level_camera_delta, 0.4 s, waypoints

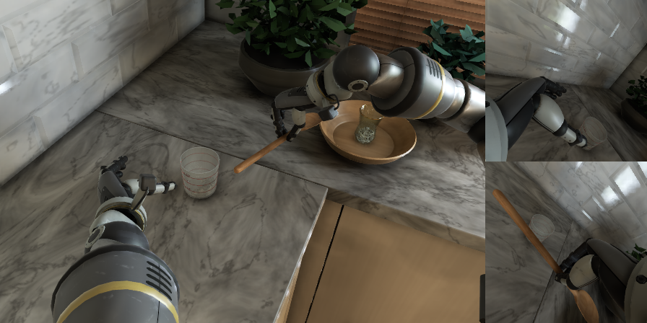R 108 517 650, -1 100 3, -87 -2 50, 4, tips 14 26 104, 17 44 106, 2 42 104, -12 56 103, -24 62 92. L -129 482 488, 44 40 80, 88 1 -48, 81, tips 12 10 103, 18 -87 105, 3 -89 105, -11 -90 102, -23 -87 86. Camera 657, 4 67 74, 100 -5 0

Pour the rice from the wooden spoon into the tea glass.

R463573485511501488496t502529487i499481490m502492495r500499500l500500500 L501499500t500500500i500499500m500500500r500501500l500499499
